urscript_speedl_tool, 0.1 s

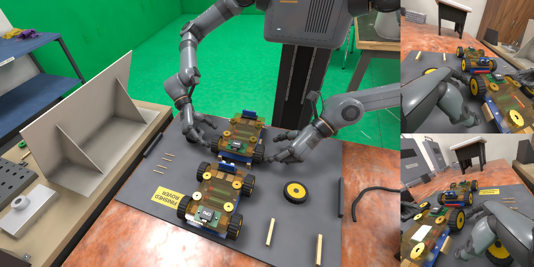R -33 548 551, 72 66 -23, -39 9 -92, 49, tips 17 1 124, 28 91 125, 6 44 74, -13 40 66. L 168 547 460, -65 66 38, 43 -10 90, 50, tips 17 -1 124, 28 -91 125, 6 -44 74, -13 -40 66. Camera 595, -8 69 72, 99 12 0

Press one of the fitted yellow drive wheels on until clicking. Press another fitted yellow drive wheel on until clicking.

speedl(in_tool([0.016, -0.040, 0.014, 0.08, -0.01, -0.09]), a=5) # right
rq_move(122) # right
set_thumb([0.000, 0.000, 0.000]) # right
set_index([0.000, 0.000, 0.000]) # right
set_middle([0.000, 0.000, 0.000]) # right
set_ring([0.000, 0.000, 0.000]) # right
speedl(in_tool([0.009, 0.038, 0.017, -0.15, -0.03, 0.16]), a=5) # left
rq_move(122) # left
set_thumb([0.000, 0.000, 0.000]) # left
set_index([0.000, 0.000, 0.000]) # left
set_middle([0.000, 0.000, 0.000]) # left
set_ring([0.000, 0.000, 0.000]) # left
